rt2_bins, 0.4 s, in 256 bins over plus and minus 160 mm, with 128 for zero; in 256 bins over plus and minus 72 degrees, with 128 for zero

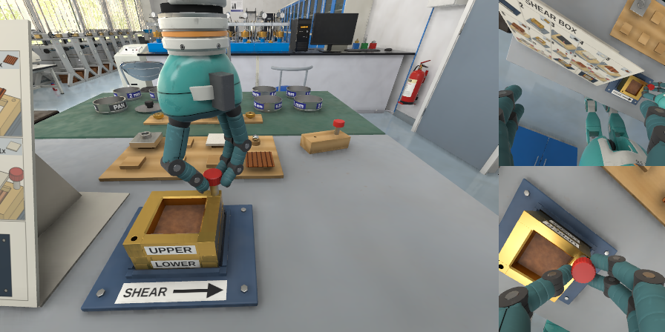R 417 -91 92, 0 0 -100, 29 -96 0, 14, tips 0 -17 144, 12 17 147, -12 12 145. L 503 205 426, 0 0 -100, 0 -100 0, 126, tips 0 75 145, 12 -74 147, -12 -74 147. Base. Head -25 33. Camera 189 -38 258, 76 -35 -54, -42 -91 0

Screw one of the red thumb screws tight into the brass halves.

0 128 128 128 128 128 102 254 128 128 128 128 128 128 128 128 128 128 128 128 128 128 128 0 128 128 128 128 128 128 128 128 128 128 128 128 128 128
